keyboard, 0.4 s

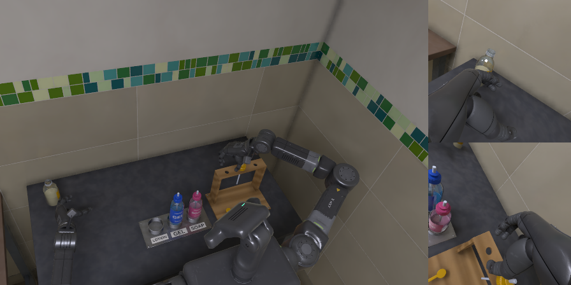R 217 1128 975, 0 100 -1, -87 1 50, 48, tips 15 15 124, 24 78 125, 6 78 125, -10 40 66, -21 40 59. L -367 1272 828, 38 46 80, 90 0 -43, 80, tips 15 1 124, 24 -94 126, 6 -94 125, -10 -41 66, -21 -39 60. Base. Camera 1382, 10 71 69, 99 -13 0

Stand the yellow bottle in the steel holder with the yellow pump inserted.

R> d33 r1 w21 q12 L> a83 f5 w7 i1 q4 l1 x1
